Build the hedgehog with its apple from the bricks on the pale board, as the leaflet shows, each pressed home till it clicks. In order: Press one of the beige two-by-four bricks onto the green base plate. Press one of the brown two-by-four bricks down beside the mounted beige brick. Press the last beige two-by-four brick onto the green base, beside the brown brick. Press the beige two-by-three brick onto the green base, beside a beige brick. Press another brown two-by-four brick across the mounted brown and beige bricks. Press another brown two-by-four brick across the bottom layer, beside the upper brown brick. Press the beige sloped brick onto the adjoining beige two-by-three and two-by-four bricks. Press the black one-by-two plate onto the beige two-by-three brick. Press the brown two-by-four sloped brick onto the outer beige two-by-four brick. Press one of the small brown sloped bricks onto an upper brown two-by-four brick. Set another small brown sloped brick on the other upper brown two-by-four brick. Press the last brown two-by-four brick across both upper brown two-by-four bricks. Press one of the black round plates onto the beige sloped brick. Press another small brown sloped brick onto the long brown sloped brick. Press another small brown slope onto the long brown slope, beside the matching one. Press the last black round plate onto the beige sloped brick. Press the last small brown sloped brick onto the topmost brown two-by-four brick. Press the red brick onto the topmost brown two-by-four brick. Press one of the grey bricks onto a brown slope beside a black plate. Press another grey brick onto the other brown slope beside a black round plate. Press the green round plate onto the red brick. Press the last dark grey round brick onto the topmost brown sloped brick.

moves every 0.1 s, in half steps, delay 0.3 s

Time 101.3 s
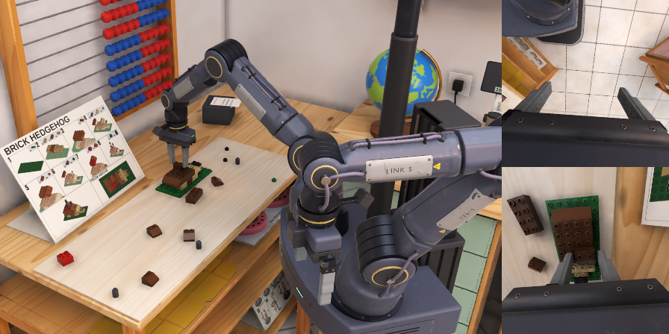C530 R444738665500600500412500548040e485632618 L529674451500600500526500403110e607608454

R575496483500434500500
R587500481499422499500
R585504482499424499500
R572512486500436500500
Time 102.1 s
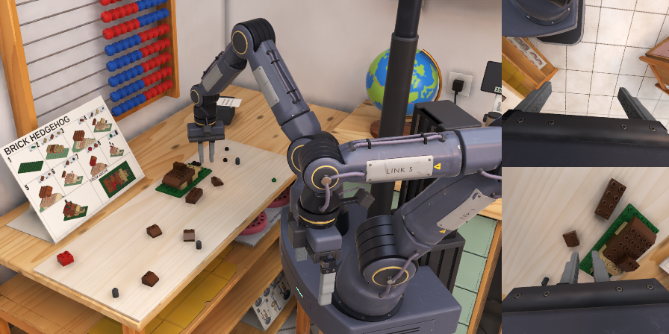C530 R468734660500600500404500473020e503618619 L529674451500600500526500403110e607608454

R501514499
hold
R501498499
hold
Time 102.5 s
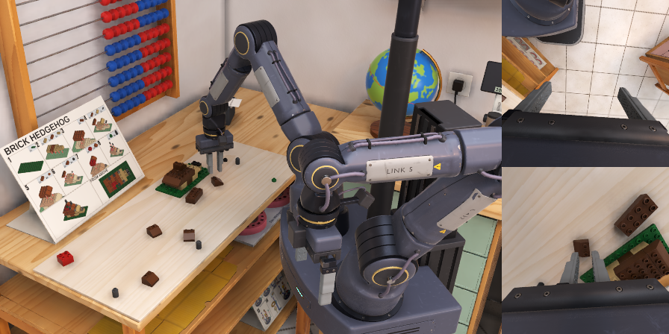C530 R473742659500600500409500458020e503621623 L529674451500600500526500403110e607608454

R501500499
R500508500500498500500
R500518500
R500520500
R500516500
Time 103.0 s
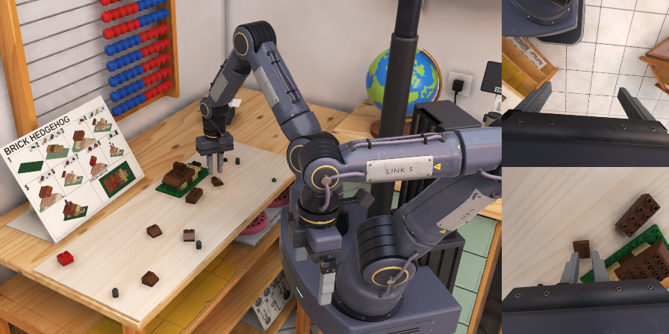C530 R473743659500600500409500458020e503621623 L529674451500600500526500403110e607608454

R500512500500500500500
R501510499500500500480
hold
hold
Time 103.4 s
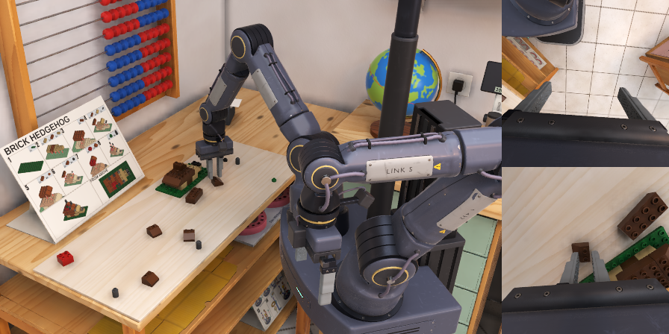C530 R473747659500600500409500457020e501623625 L529674451500600500526500403110e607608454

hold
hold
hold
hold
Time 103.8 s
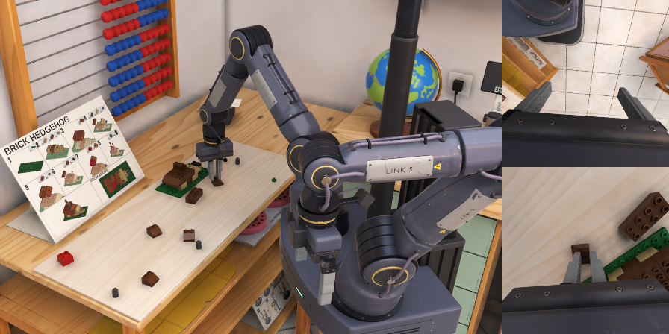C530 R473748659500600500410500457009e501624625 L529674451500600500526500403110e607608454

R500484500
R500466500500498500500
R493442498500492500500
R483422500500484500500
R462418500500468500500
